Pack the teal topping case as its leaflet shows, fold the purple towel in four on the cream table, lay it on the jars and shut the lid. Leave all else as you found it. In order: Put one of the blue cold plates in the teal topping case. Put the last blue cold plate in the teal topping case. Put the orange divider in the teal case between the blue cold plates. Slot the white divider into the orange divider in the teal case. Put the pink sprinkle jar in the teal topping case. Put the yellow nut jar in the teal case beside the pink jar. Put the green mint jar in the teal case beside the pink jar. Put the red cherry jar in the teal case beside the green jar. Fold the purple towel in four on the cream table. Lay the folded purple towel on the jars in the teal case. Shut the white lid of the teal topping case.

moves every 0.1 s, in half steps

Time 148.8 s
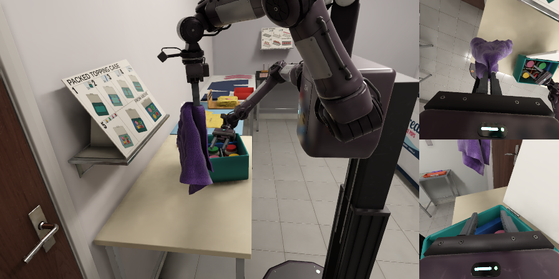C525 R501645520462531413408500540051e587565569 L486562439501600501489499599005e540493382

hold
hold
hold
L502500498500496500500
L502500498500490500500
L503498497502482500500e501500506
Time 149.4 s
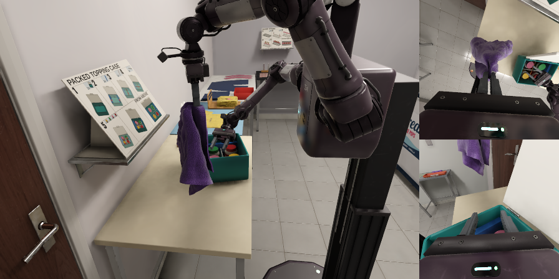C525 R501645520462531413408500540051e587565569 L486562440501600500486500599005e539493382

L501498496502474500500
L503498497502466500500e497502503
L503498497500458500500e501498506
L503498497500450500500
L503500497500444500500e493504503
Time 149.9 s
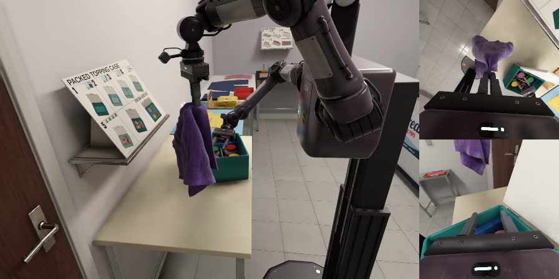C525 R501645520462531413408500540051e587565569 L486562439501600501453499588004e540493382

L501506496500438500500e497502503
L503512497500436502500
L503520497500434502500e485510495
L503528497500432500500e482512496
L503536497500434498500e475518493
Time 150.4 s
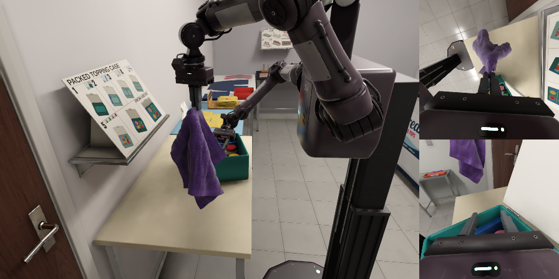C525 R501645520462531413408500540051e587565569 L486567439500600501411499546004e537494379

R501498496500502500500 L503542497500436500500e468524489
R503496486500504500500 L501546496500438500500e473522492
R506492473500504502500 L503550497500442500500e477520495
R508486453500508502500 L505554497500450500500e473524494
R510484437500512500500 L503556497502456500500e469530493
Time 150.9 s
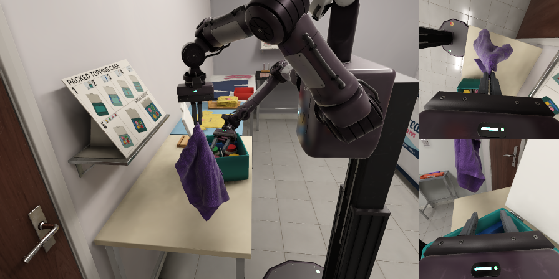C525 R501643514458530414410500544051e590564570 L486580439499600501400499493004e530500376

R509482428500514500500 L503556497502464500500
R510484424498516502500 L503554497500474500500
R512486425498516502500 L502550498500482500500
R512490427498518502500 L502548498500490500500
R510496426500520502500 L502542498
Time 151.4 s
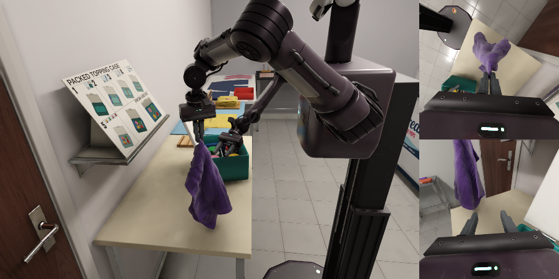C525 R504640495445529421418500557051e594564570 L486595439499600501404500471004e523508374

R512502425500522502500 L501536496
R512506425498522502500e462524494 L501528496
R512510427498524502500e449532489 L503520497
R509514428498524502500e448546485 L502512498
R511520429500520502500e448560477 L502506498
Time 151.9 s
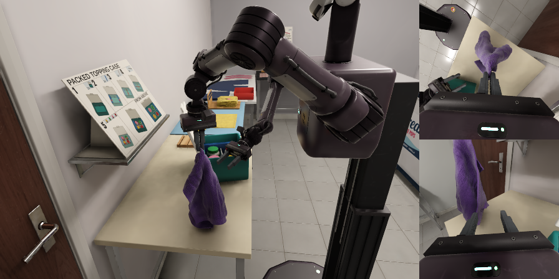C525 R506642475429527435432500573051e584572567 L486602439499600501404500471004e520511374

R511520431500518502500e443564469
R510518435500516502500 L503498497
R507516450500510500500
R505510468500506500500
R503504484
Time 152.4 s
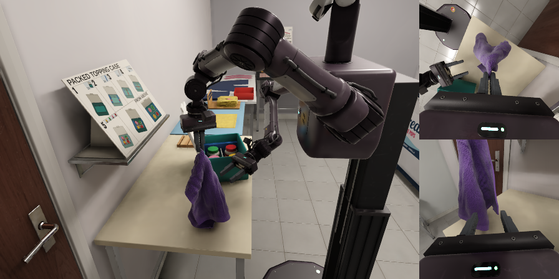C525 R508647460422526444442500581051e573587560 L486603439499600501404500471004e520511374

R504500493
hold
hold
hold
hold
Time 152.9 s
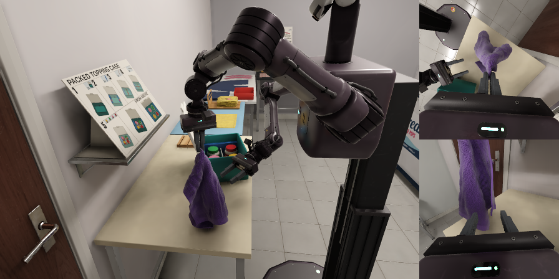C525 R508647460422526444442500581051e573587559 L486603439499600501404500471004e520511374

hold
R500500498
hold
R502500498
hold
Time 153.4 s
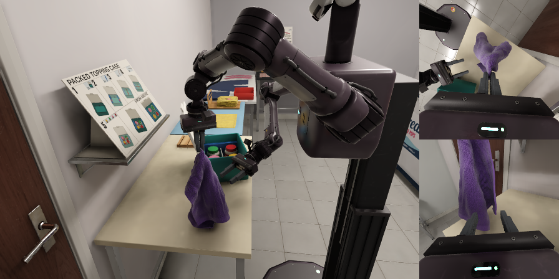C525 R508648460422526444442500581051e573587559 L486603439499600501404500471004e520511374

hold
hold
hold
hold
hold
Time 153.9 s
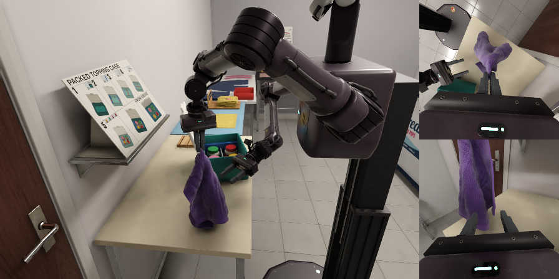C525 R508648460422526444442500581051e573587559 L486603439499600501404500471004e520511374

hold
hold
hold
hold
hold
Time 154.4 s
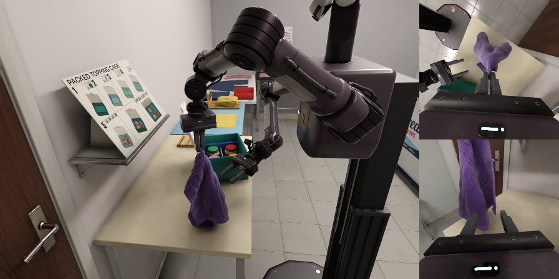C525 R508648460422526444442500581051e573587559 L486603439499600501404500471004e520511374

hold
hold
R493504503500500500484
R484510509
R469516510
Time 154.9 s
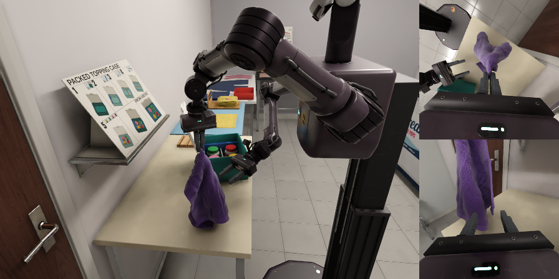C525 R506649461422526444442500581049e572587559 L486603439499600501404500471004e520511374

R460520506500498502500
R459518493
R465512480500500500500
R469508473
R472508476
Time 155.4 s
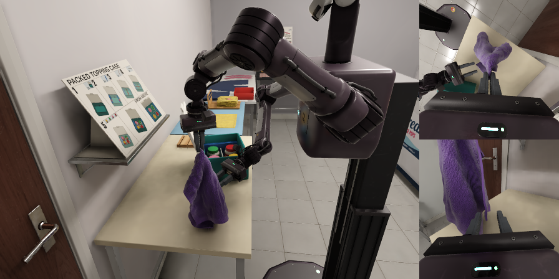C525 R495653458422525443441500581035e566590555 L486603439499600501404500471004e520511374

R478508481
R483506484
R492502490
hold
hold
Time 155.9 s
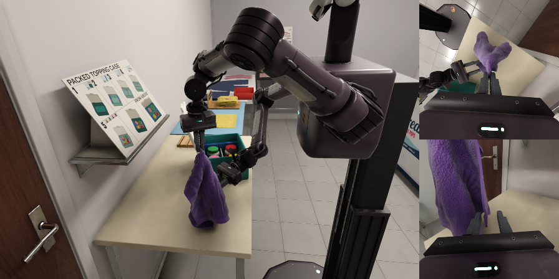C525 R491655455422526443441500581035e563593552 L486603439499600501404500471004e520511374

R502498498500500500464
hold
hold
hold
hold
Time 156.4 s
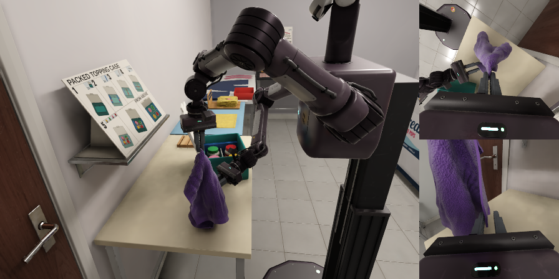C525 R491655455422526443441500581013e563592552 L486603439499600501404500471004e520511374

hold
hold
hold
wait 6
R501490504503500497500e494484507 L501498496
R502476511504498493500e498466518 L502498492502498498500
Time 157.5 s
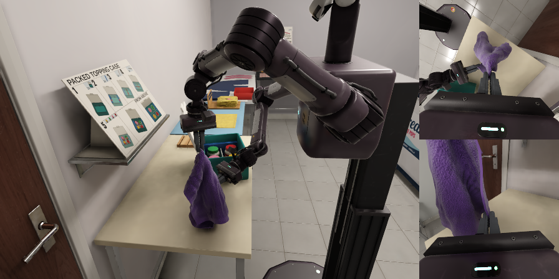C525 R491653456422528443441500581003e563591553 L485603439499600501404500471004e520511374

R502456521507498487500 L501496486505498495500
R504440529510498482500 L502496482506498493500
R505426536513496476500 L502494480506498493500
R504418538514496474500 L503494478506500491500
R504414538514496472500 L501494478506500489500
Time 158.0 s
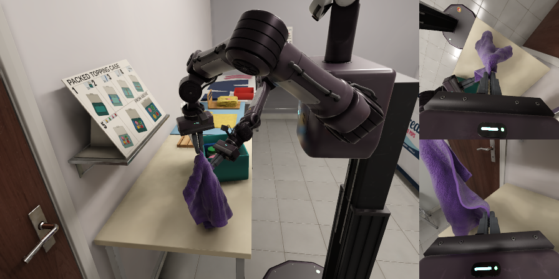C525 R491635465431548445439504579003e571572564 L485602434507600506405508471004e521513368

R503412535515496470500 L500496482506500489500
R501410533516496471500 L501496484506500489500
R502410529516496471500e489436502 L501496484506500489500
R501410523516496471500e473436492 L501494488508498490500e497506497
R501406516517496469500e459438483 L502494492508498490500e493512492
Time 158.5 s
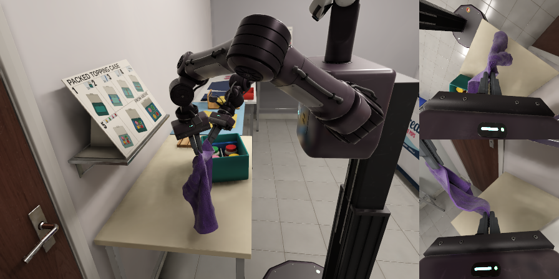C525 R492611474449571452438508578003e573554567 L485601431516598513406519471004e521514363

R500404510517496469500e446438474 L502494498508500490500
R499404504517496469500e440432465 L505494507509500488500
R499402496515496466500e434426453 L505494515507500487500
R498402489515496466500e433424443 L505494524506500489500
R499402485515496468500e441412430 L506494530508500490500
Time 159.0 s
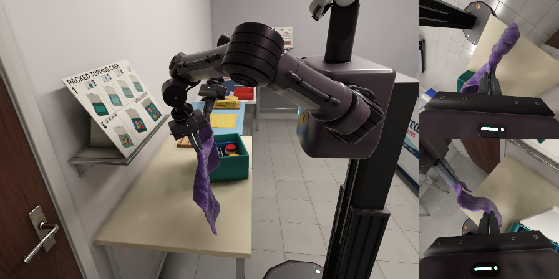C525 R491585475474589464439514578003e559535557 L485599435526595519409531473004e519517364

R502404482515496470500e460394420 L507494534508500490500
R502408482514496472500e474390411 L507496534508500490500
R501420484513496476500e483402406 L508494530508500491500
R501442488510498482500e490430424 L508496522506500493500
R500464492504498489500e493458447 L505498515503500497526
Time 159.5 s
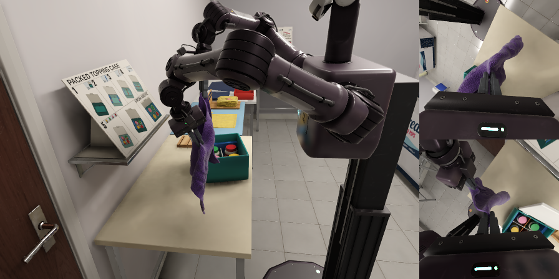C525 R490565471495597474441518579003e554510536 L486598443533591525411539476004e516519369

R500484498
hold
R504498501
hold
L502498498
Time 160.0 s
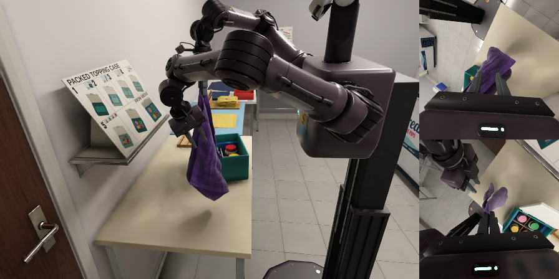C525 R490563471496597474440518578003e554507533 L486599444533591525411539476030e516520369

L501496496
L498488491
L495480485500502500522
L492474472498506500500
L491476463494516501500
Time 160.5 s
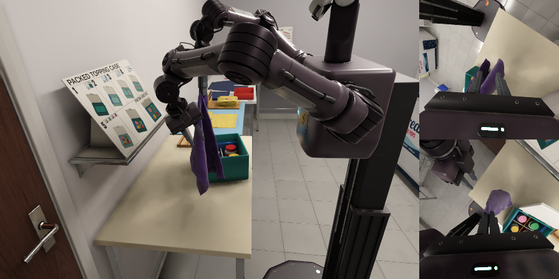C525 R490564471496597474440518578003e554507533 L484594439535591523411539478030e517517369

L496496460485532503500
L504522460478548506500
L510538461476556507500
L510542461476558509500
L508544461475558511500
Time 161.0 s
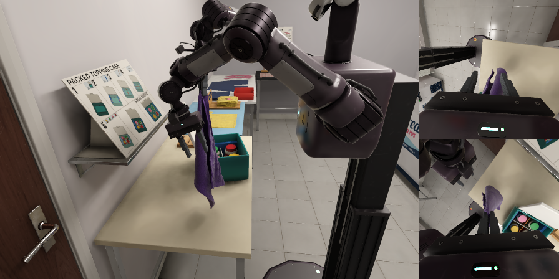C525 R490564472496597474440518578003e554507533 L485602429531594488407533515052e521509388

L506546460477558513500
L503548460478560516500e504504538
L500548461480558516500e494512517
L497548465484558519500e494510509
L495548466485558521500e490510498
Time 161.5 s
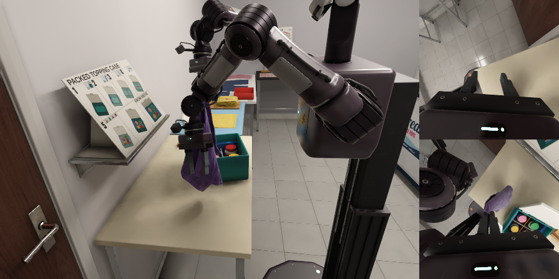C525 R490564471496597474440518578003e554507533 L484615419501592460423526559052e523509396

L495548466487558522500e490512492
L493548466489558522500e483516482
L490546469493558525500e477524473
L488546471494560527500e476528468
L488546471496560526500e471540455
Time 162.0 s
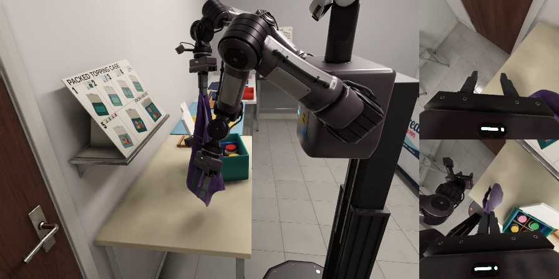C525 R490564471496597474440518578003e554508533 L481629410458583464461520590052e518513390

L489544475500558527500e465552433
L491542478504558528500e468562409
L492538478505556526500e480564391
L496526483504542519500e497542411
L498514489504526511500e507520438
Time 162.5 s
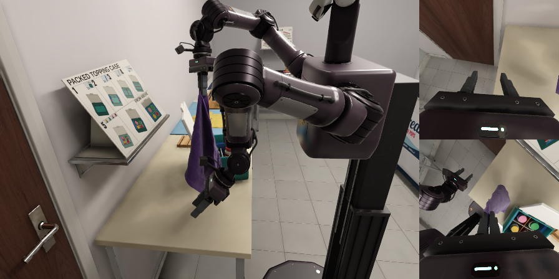C525 R490564471496597474440518578003e554508533 L479639405432573493503513599052e512527367

L499506496505518507500e513514441
L500508498505516507500e517530422
L500510498503518507500e528550398
L501512496503518507500e546564381
L501508494505518507500e566574375
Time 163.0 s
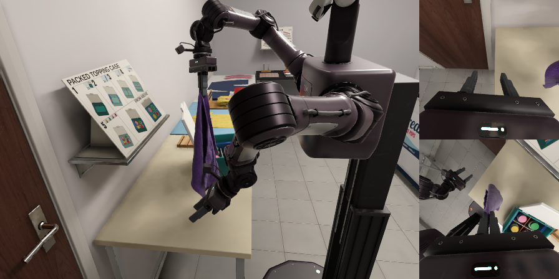C525 R490564471496597474440519578003e554508533 L479642404428569506518510598052e519538343

L503508495505518507500e578582386
L499506494505518507500e579574410
L497504493505520507500e569554437
L497504495504520509500e552538460
L498506498506520510500
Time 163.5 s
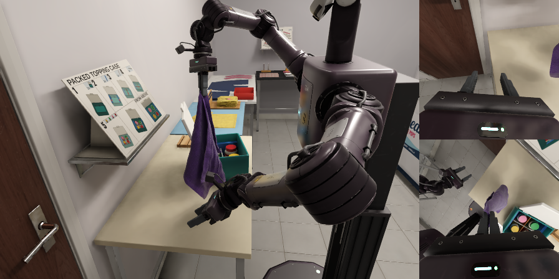C525 R490563471496597474440518578003e554508533 L478644401426563521533508594052e538555321

L499508496507520508500
L502512492510530510500e551524474
L503518486515546514500e573528467
L507518479519558516500e565524475
L509518477521560515500e542516486
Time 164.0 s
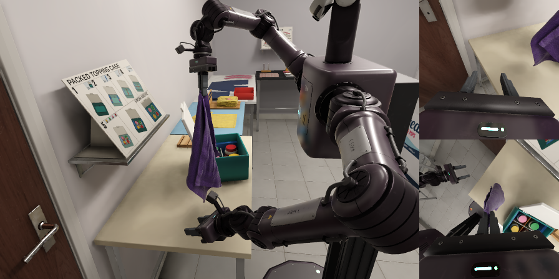C525 R490563471496597474440518578003e554508533 L478649397434550556566503575052e553561314

L509516477524560513500e511516498
L511516478524560511500e484518507
L512510482521552509500e475526513
L511506488515540505500e472526515
L510502492509524504500
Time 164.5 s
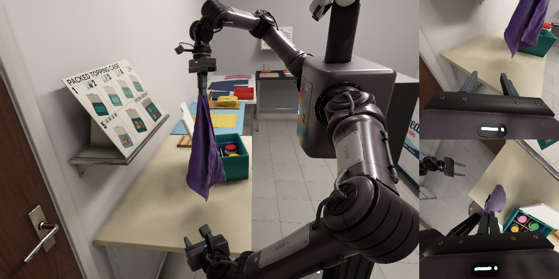C525 R490564471496597474440518578003e554508533 L480652391464533587592499538052e552566315

L507498497505510503500
hold
hold
hold
hold
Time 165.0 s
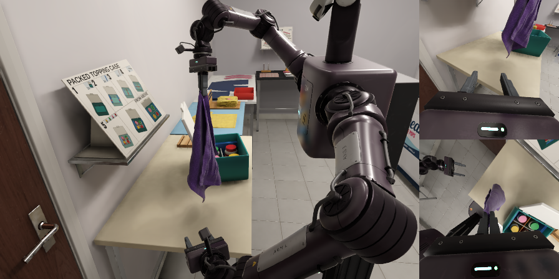C525 R490563471496597474440518578003e554508533 L480652391466531589593500536052e550567315

hold
R503500503
R505500505 L503496507
hold
hold
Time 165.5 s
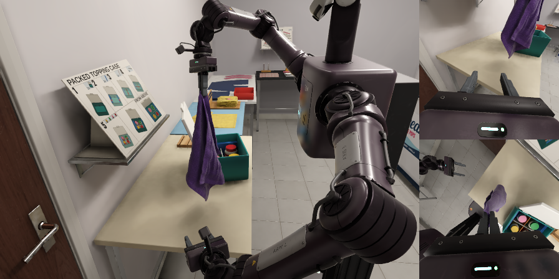C525 R490564471496597474440518578003e554508533 L480652392466531589593500536052e550567315

R503498503
hold
hold
hold
hold
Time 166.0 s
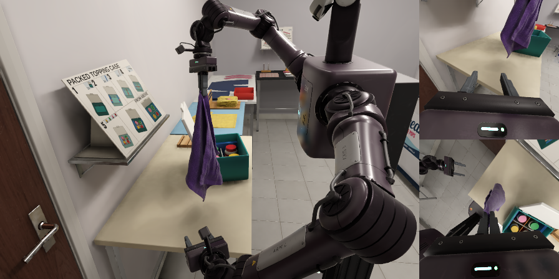C525 R490564471496597474440518578003e554508533 L480652392466531589593500536052e550567315

hold
hold
hold
hold
hold
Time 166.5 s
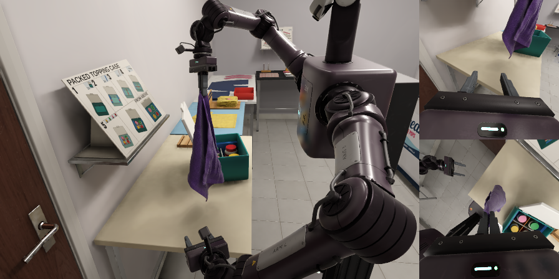C525 R490564471496597474440518578003e554508533 L480652392466531589593500536052e550567315

hold
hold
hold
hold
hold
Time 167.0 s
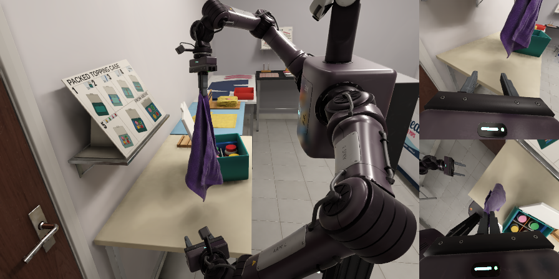C525 R490564471496597474440518578003e554508533 L480652392466531589593500536052e550567315

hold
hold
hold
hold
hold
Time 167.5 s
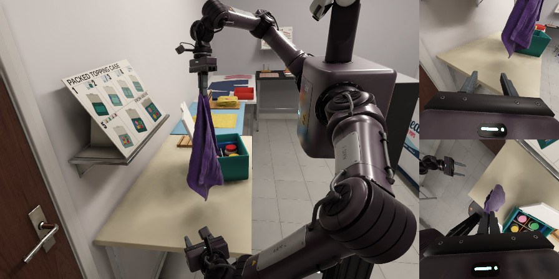C525 R490564471496597474440518578003e554508533 L480652392466531589593500536052e550567315

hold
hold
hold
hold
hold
